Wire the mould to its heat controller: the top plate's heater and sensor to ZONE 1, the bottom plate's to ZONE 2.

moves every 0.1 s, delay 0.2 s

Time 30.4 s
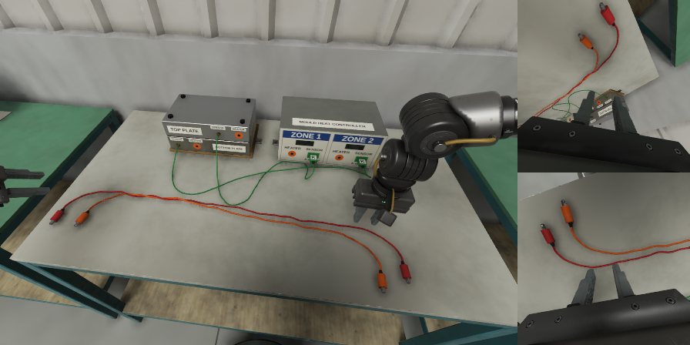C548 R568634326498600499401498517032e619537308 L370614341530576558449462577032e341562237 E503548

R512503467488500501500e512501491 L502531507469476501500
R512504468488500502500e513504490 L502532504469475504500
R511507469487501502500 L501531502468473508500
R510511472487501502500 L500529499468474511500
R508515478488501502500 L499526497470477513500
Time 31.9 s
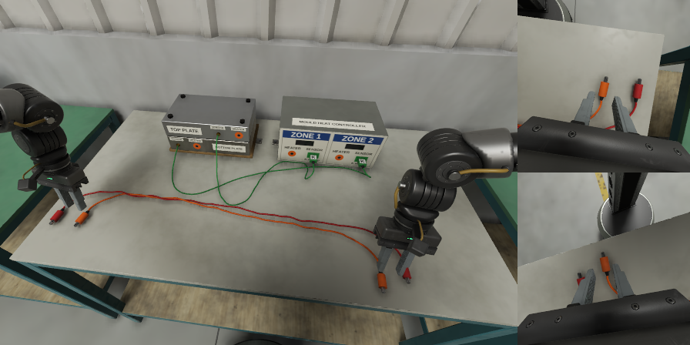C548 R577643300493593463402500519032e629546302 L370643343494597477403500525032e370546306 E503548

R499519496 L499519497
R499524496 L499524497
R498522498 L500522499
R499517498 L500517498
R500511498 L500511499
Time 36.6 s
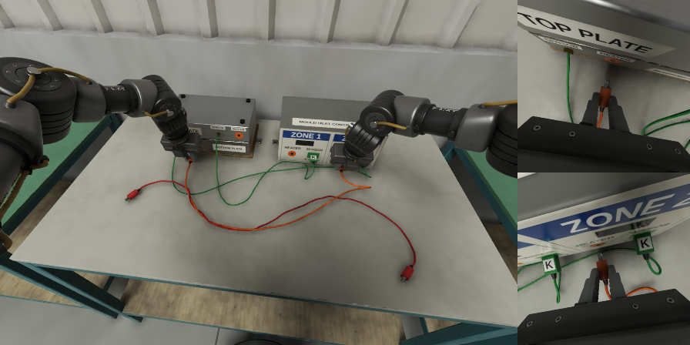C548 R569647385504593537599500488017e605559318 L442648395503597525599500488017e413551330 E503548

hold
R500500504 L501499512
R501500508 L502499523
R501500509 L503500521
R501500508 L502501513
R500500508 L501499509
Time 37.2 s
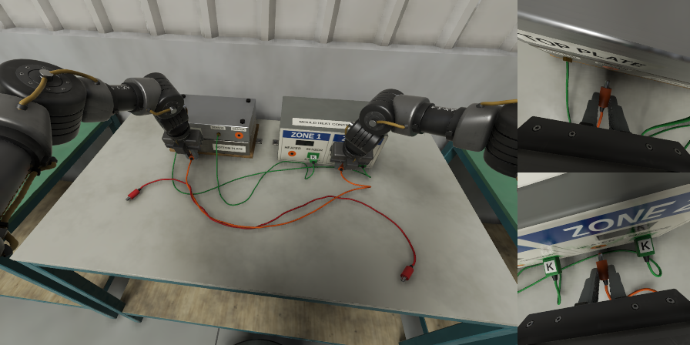C548 R569647387504593537599500488017e604559319 L442647400503597524599500488017e418553331 E503548

R500499508 L500499508500500500500e513511503
R501499510 L501500510
R502499514 L501500514
R502500516 L501501516
R502500518 L502500518
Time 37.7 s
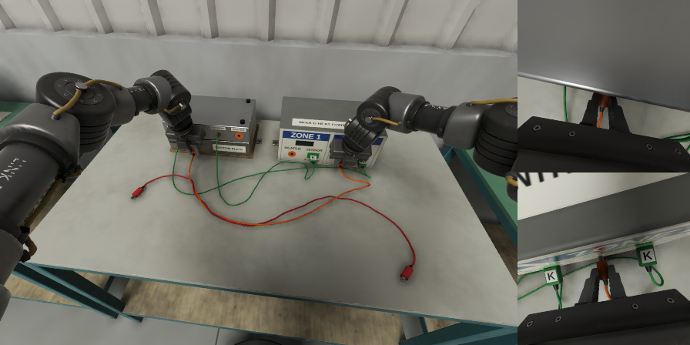C548 R569647391504593536599500488017e600560321 L443648406503597524599500488017e426559333 E503548

R502500516 L502500517
hold
R501500514504500500500
hold
R502500513 L502500515
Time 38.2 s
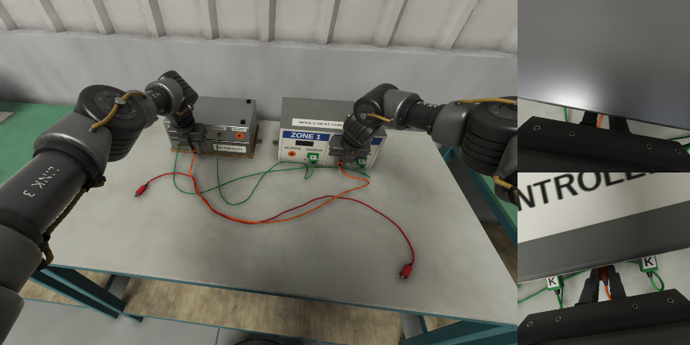C548 R570647395504594534599500488017e597561324 L443648409503598522599500488017e436564334 E503548

hold
hold
R501500508 L501501509
R501500503 L500501504
R500500499 L500500500
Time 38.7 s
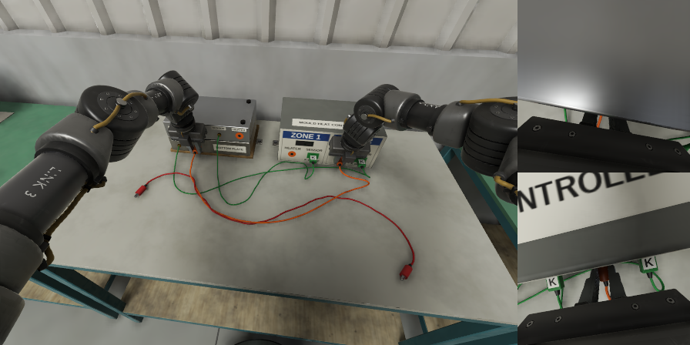C548 R570647395504593535599500488017e597561323 L443648409503598521599500488017e436564334 E503548

R499500496 L499500496
hold
R500500496
L500499497
hold
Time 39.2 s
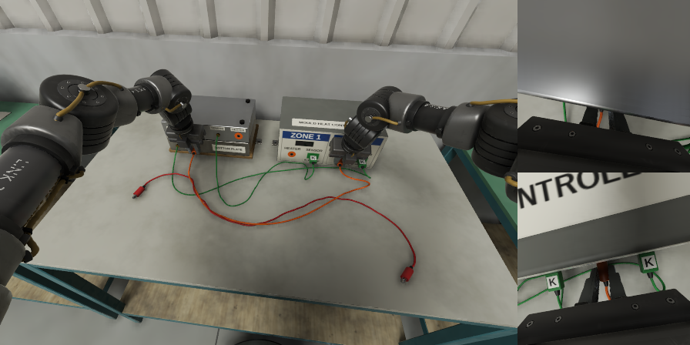C549 R569647392504592538599501488017e601560319 L443648406503597525599500488017e426559331 E503548

R500500496499500500515 L500499497499500500515
R500500498 L500499498
R500500499 L501499501
R500500500 L500499502
hold
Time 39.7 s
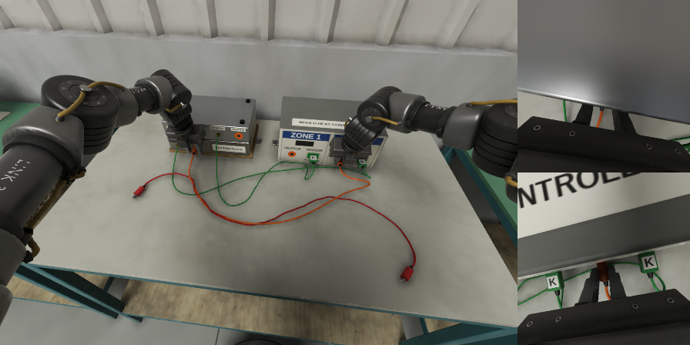C548 R569647392504592538599501488020e600561320 L443648406503597524599500488032e427559332 E503548

hold
hold
hold
hold
R500494495 L500496497
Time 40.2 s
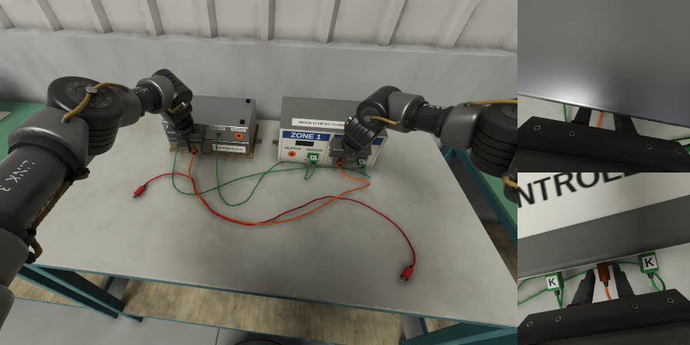C548 R569647393504593537599500488032e600561320 L443648407503597524599500488032e428560332 E503548

R499488489 L499492493
R499480480500498499500 L497487488
R501477471499495498500 L496484484
R504477464499487495500e525478488 L493482481500501500500
R507481460498478492500 L490482479499502501500
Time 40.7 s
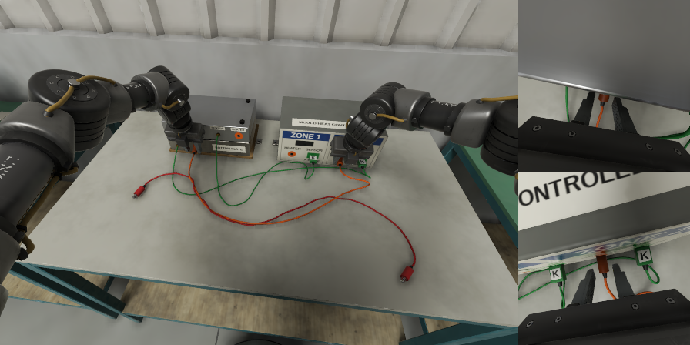C548 R569643388504593537599500489032e604558318 L442645404503597524599500488032e422556331 E503548

R511487458496470490500 L487485479498503501500
R514492456494466489500 L484487480498503501500
R516497455494464489500 L482491480497504502500
R516499455493463490500e527489479 L480492480495504502500
R516501455493462492500e526490478 L478495480494504502500
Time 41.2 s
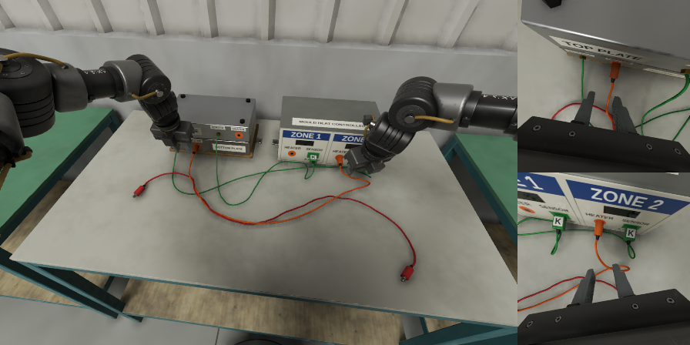C548 R574633365502594534592485537032e621547308 L436636393502597522599502484032e405545327 E503548

R517501454492462493500 L476496481493505503500
R516501454491462495500 L477499482492505503500
R516501456491462497500 L476499483491504503500
R517502455491462499500 L475500483490504503500
R517501454491462500500 L475501482489504503500
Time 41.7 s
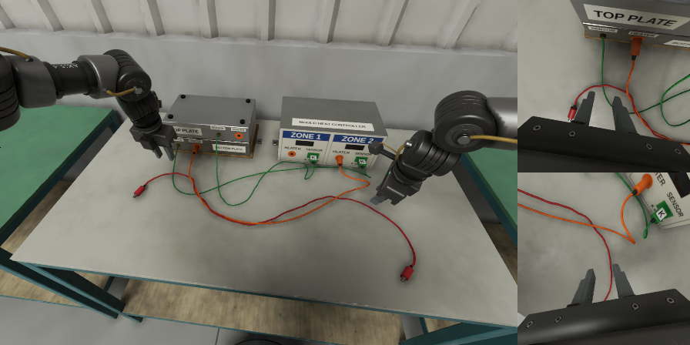C548 R582634344496597522551483584032e633544298 L425634384499599512597504476032e399542325 E503548

R516501454491461503500e521499472 L475504482488504504500
R515502454491461505500e520500472 L475506482487504504500
R514505455491462508500e517504474 L477509483485505504500
R514508458491462510500e513507479 L480511484485504504500
R511514466492466511500e508508488 L486514488487503503500
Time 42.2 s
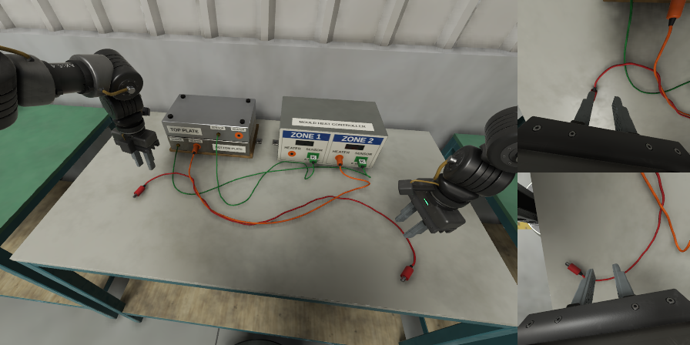C548 R591634320485599500483497599032e645544283 L412635374494599492595504468032e401542325 E503548

R508519475493471512500e502511497 L491516492489503502500
R504518487495480509500 L496513497493502502500
R501514494497489505500 L499509499496501501500
R499507499 L499504499
R499502499500499500500
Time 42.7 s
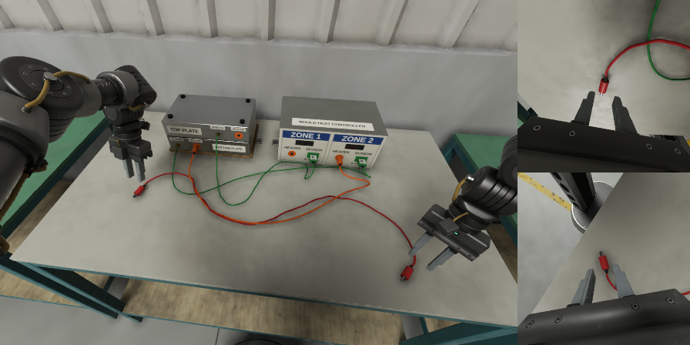C548 R595641304473593476434500575032e648548278 L405642369488595471593500462032e415552330 E503548

hold
L500500500
hold
R500502501 L500502500
R499509499 L499510498
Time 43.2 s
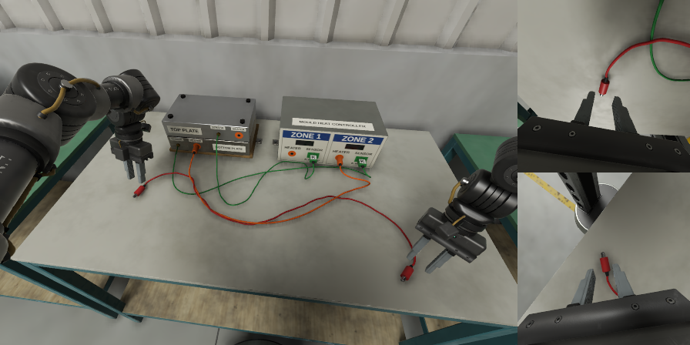C548 R595643304473593474431500572032e648549279 L405643369488595470593500462032e417554331 E503548

R497518498 L498519497
R496522497 L498523497
R497522498 L499522498
R499517499 L499517498
R499511499 L499511498
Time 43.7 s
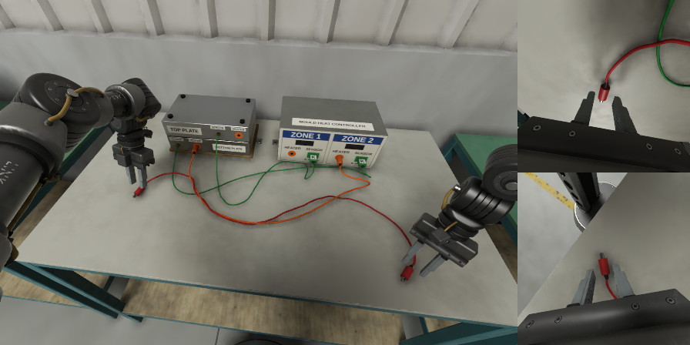C548 R594650303473593474431500572032e647553281 L404650368488594470593500462032e417559331 E503548

R499505499 L499505499
hold
R500500500
R500500500500500500468 L501500500500500501468
hold
